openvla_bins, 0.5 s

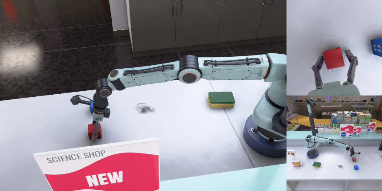R -176 127 925, -26 75 61, -13 -65 75, 64. Camera 721, -5 -75 -66

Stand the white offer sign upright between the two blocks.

139 99 103 128 127 129 178
